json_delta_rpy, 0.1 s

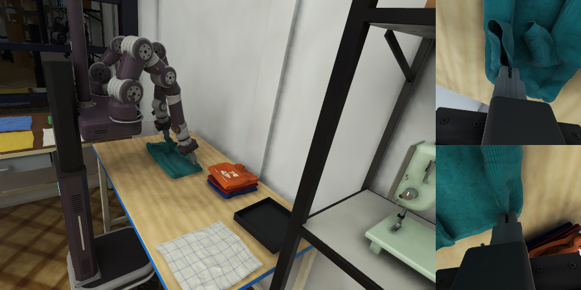R 421 -150 52, 38 -17 -91, 93 7 37, 3. L 377 112 102, 30 16 -94, -95 5 -29, 3. Base. Camera -218 -1180 711, 55 73 -41, 82 -56 11

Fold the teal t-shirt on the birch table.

{"right": {"position": {"x": -2.3, "y": 0.1, "z": -2.3}, "rotation": {"roll": 0.0, "pitch": -1.1, "yaw": 0.3}, "grip": 0.06}, "left": {"position": {"x": -6.9, "y": -0.3, "z": -6.4}, "rotation": {"roll": 0.3, "pitch": -0.4, "yaw": -0.5}, "grip": 0.01}}
